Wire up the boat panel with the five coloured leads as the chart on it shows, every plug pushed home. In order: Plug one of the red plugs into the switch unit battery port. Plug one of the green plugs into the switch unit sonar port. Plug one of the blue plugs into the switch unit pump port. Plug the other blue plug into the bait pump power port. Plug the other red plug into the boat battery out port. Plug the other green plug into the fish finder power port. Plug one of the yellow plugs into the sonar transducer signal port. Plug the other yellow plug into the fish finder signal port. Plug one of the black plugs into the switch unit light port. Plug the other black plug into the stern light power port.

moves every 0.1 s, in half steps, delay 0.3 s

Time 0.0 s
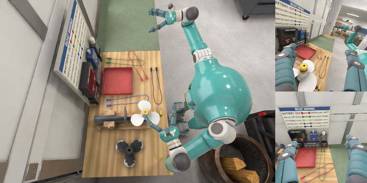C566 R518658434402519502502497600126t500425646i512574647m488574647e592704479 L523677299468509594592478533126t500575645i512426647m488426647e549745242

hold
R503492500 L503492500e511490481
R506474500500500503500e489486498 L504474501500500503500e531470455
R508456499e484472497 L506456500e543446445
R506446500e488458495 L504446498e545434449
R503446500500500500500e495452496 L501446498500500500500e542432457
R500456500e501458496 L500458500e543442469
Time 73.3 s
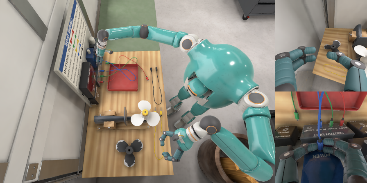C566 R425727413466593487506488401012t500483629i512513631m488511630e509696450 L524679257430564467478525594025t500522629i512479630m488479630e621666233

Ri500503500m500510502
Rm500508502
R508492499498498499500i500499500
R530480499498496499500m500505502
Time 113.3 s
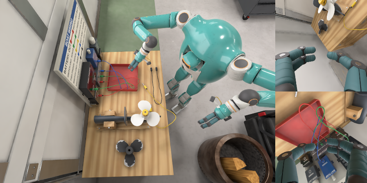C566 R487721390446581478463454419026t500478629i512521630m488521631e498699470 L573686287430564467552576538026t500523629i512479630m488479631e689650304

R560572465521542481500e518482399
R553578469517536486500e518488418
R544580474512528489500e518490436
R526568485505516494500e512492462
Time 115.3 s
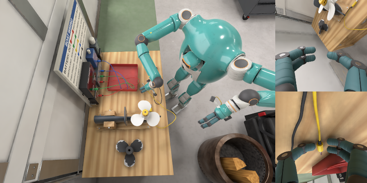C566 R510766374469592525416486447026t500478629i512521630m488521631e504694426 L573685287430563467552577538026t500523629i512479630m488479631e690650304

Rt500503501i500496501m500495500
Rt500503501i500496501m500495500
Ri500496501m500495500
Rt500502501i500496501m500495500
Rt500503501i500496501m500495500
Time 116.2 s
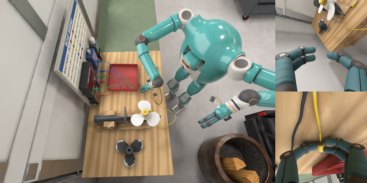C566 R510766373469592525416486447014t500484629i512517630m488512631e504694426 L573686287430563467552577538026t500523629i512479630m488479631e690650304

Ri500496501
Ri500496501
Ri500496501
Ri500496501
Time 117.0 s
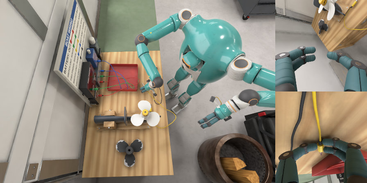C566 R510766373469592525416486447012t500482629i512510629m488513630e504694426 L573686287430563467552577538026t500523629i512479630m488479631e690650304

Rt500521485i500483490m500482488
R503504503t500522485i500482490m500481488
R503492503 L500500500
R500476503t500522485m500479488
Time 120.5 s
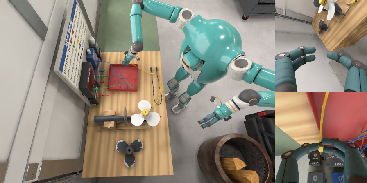C566 R467747427452586514483506402007t500486629i512509630m488512632e501669488 L573685287430563467552577538026t500523629i512479630m488479631e690650304

R417522553519480493500
R431522533511486496500
R448518514503494500500
R473510503
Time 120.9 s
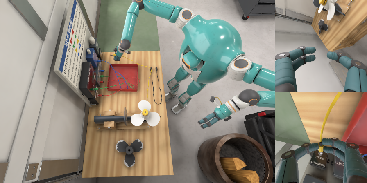C566 R448749444457586529500532405007t500487630i512509630m488512632e502669488 L573686287430563467552577538026t500523629i512479630m488479631e690650304

R492504501t500521485i500483489m500480487
Rt500518488i500486492m500482490
R501500498
hold
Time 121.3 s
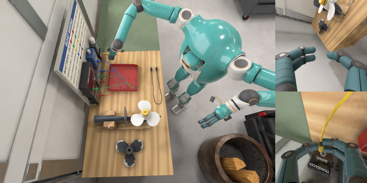C566 R437753449457585530506536407007t500487630i512509630m488512632e500672486 L573686287430563467552577538026t500523629i512479630m488479631e690650304

hold
hold
R501498498
hold
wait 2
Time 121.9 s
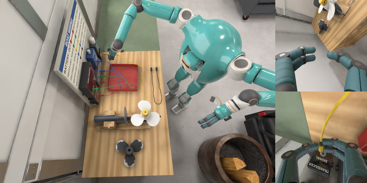C566 R437753449456585530506536407007t500486630i512509631m488512632e500672486 L573686287430563467552577538026t500523629i512479630m488479631e690650304

R490500496
R481502491500498500500
R481506491
R481508497
R487510499
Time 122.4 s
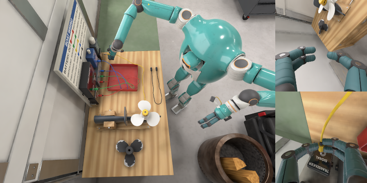C566 R436753448456585530506536407007t500486630i512509631m488512632e500672486 L573685287430563467552577538026t500523629i512479630m488479631e690650304

R492512501
R494508500
R492504501t500519487i500485491m500481489
R487500499t500518488m500482489
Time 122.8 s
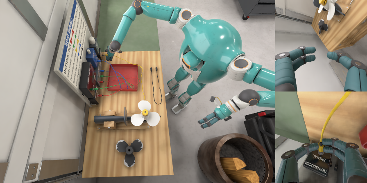C566 R432754447456585530507536407007t500486630i512509631m488512632e499674483 L573686287430563467552577538026t500523629i512479630m488479631e690650304

R480500499
R476500497
R474498499
R473500498499500502500t500520486i500484490m500481488e496500483
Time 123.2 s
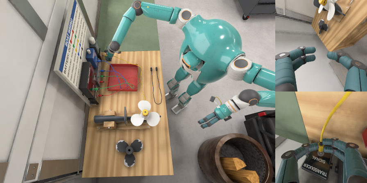C566 R431756447456585530507536407007t500486630i512509631m488512632e499675482 L573686287430563467552577538026t500523629i512479630m488479631e690650304

R469498497t500522483i500482488m500479486
R467498498t500524481i500481486m500477484
R467498498
R470496498i500481487m500477485
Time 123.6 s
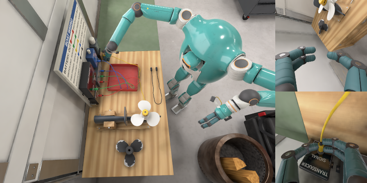C566 R426756447456585530507536407007t500486630i512509631m488512632e498676479 L573685287430563467552577538026t500523629i512479630m488479631e690650304

hold
R479496497
R486496498
R486496498
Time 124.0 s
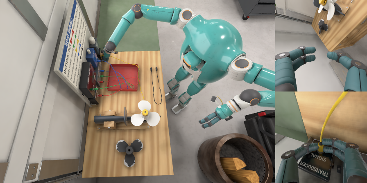C566 R425756447457585530507536407007t500486630i512509630m488512632e498677477 L574685287430563467551577538026t500523629i512479630m488479631e690650304

hold
hold
Rt500521484i500483489m500480487
Rt500511492i500494495m500491493
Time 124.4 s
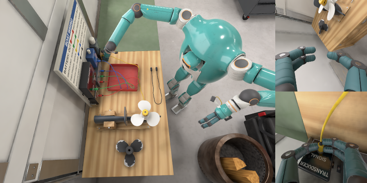C566 R425756447456585530507536407007t500486630i512509630m488512632e498676478 L573685287430563467551577538026t500523629i512479630m488479631e690650304

Rt500497499i500508499m500504497
Rt500491501i500512500m500509499
Rt500490502i500513501m500510500
Rt500492501i500510501
Rt500498499i500503500m500508502
Rm500507503
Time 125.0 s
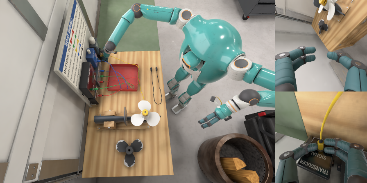C566 R423756447456585529507536407017t500482630i512517630m488515629e497676478 L573685287430563467551577538026t500523629i512479630m488479631e690650304

Ri500498500
Rm500506503
R507492495
R525480490m500505503
R548464481501492493500m500500501
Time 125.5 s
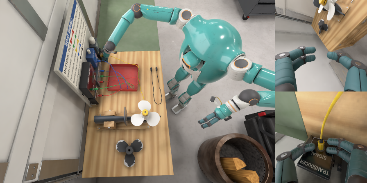C566 R423756447456585529507536407026t500477629i512522630m488520629e497676478 L573686287430563467552577538026t500523629i512479630m488479631e690650304

R566446470502478483500m500497499
R578440456500466476500m500496499
R581442446498460472500
R582448436499458470500e509466508
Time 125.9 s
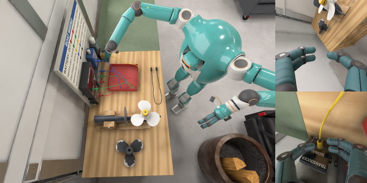C566 R428751445457585528510536407028t500478629i512521631m488525632e498673480 L573686287430563467552577538026t500523629i512479630m488479631e690650304

R583456432498456472500e505468497
R584466427494454473500
R583474426493454475500
R583480423491456477500
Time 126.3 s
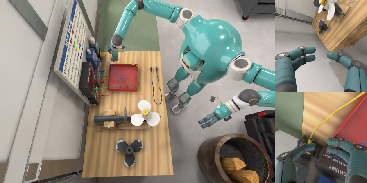C566 R446739433467593517542531414027t500478629i512521631m488521631e501665485 L573685287430563467552577538026t500523629i512479630m488479631e690650304

R581486419490456478500
R581494416490456481500
R579502418489456482500e490502465
R579510418485456484500e490506462
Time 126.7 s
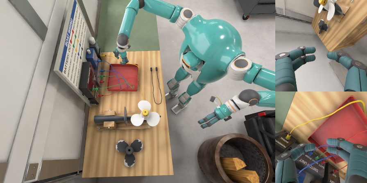C566 R464733416481598503573516433026t500478629i512521631m488521631e501662483 L573686287430563467552577538026t500523629i512479630m488479631e690650304

R575514417483456486500e490514462
R572522414482456487500
R570528413482456487500
R565536413481458489500
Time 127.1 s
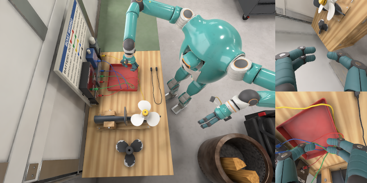C566 R482734398495599491592501461026t500478629i512521631m488521631e499663475 L573686287430563467552577538026t500523629i512479630m488479631e690650304

R562540411479460490500e492542442
R553544408478462492500e496544438
R544548406478466494500
R533546404481472497500
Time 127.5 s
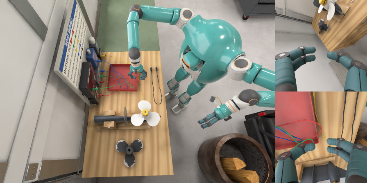C566 R498739378509597479599490494026t500478629i512521631m488521631e496670464 L573686287430563467552577538026t500523629i512479630m488479631e690650304

R522546405489482498500
R510536416493492499500
R502526433e518520436
R497514458
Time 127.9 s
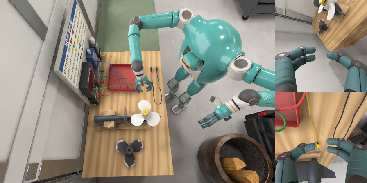C566 R508750357520593469597486522026t500478629i512521631m488521631e496681448 L573685287430563467552577538026t500523629i512479630m488479631e690650304

hold
hold
hold
R500500500
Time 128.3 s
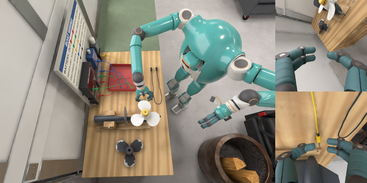C566 R509755342522592467596486526026t500478629i512521631m488521631e500687434 L573685287430563467552577538026t500523629i512479630m488479631e690650304

R500506497
R499518492
R498530490
R499538492500502500500
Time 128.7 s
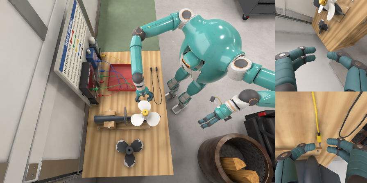C566 R509756342522592467596487525026t500478629i512521631m488521631e500687434 L573686287430563467552577538026t500523629i512479630m488479631e690650304

R498536496
R501530498
R500522500
R500510500
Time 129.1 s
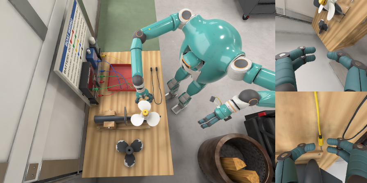C566 R509761340522592467596486525026t500478629i512521631m488521631e501691432 L573686287430563467552577538026t500523629i512479630m488479631e690650304

hold
Rt500499502
hold
Rt500503501i500495500m500495499
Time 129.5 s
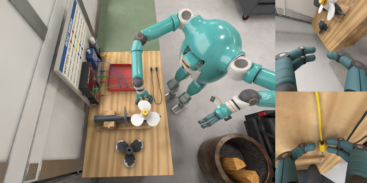C566 R509766340521592467596487525026t500478628i512521631m488521631e502694431 L573685287430563467552577538026t500523629i512479630m488479631e690650304

Rt500503501
Rt500504501i500495500m500495500
Ri500495500m500495500
Rt500503500i500495500m500495500
Ri500495500m500495500
Rt500503500i500495500m500501500
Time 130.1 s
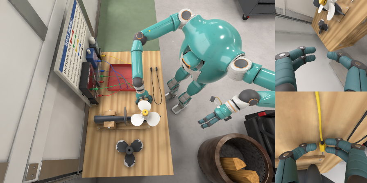C566 R509766340521592467596487525018t500482629i512517630m488517630e502694431 L573686287430563467552577538026t500523629i512479630m488479631e690650304

Rt500503500
Rt500499500i500499501
Rt500507496i500495498m500492497
Rt500515490i500488493m500484492
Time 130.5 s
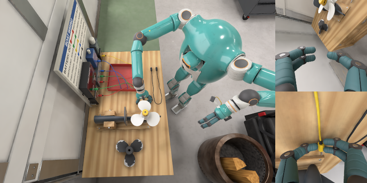C566 R509766340521592467596487525011t500484629i512513630m488513631e502694431 L573686287430563467552577538026t500523629i512479630m488479631e690650304

Rt500521484i500482489m500480488
R499496502t500520485
R499482502t500521485i500482489m500479487
R498464499t500520486i500484490m500480489
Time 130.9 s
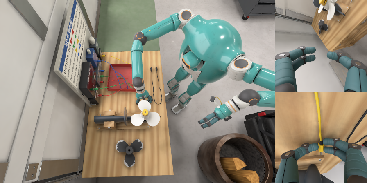C566 R509766340521592467596486525009t500486629i512512630m488513630e502694431 L573686287430563467552577538026t500523629i512479630m488479631e690650304

R498454499t500517489i500486492m500482491e495470503
R500458500t500516490i500487493m500483492e495470503
R500466500m500483491
R500476500t500518487i500485490m500481489
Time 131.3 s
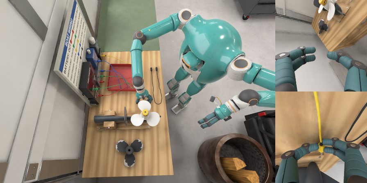C566 R509762340521592467596487524007t500487629i512510630m488513631e501692432 L573685287430563467552577538026t500523629i512479630m488479631e690650304

Rt500521485i500483489m500479487
Rt500523483i500482488m500478486
hold
hold
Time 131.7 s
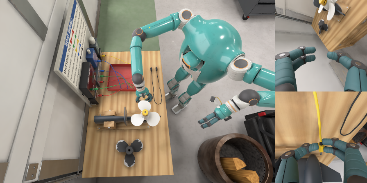C566 R509754340521592467596487525007t500487629i512509630m488513631e501687433 L573685287430563467552577538026t500523629i512479630m488479631e690650304

Ri500481487
hold
R500502503
hold
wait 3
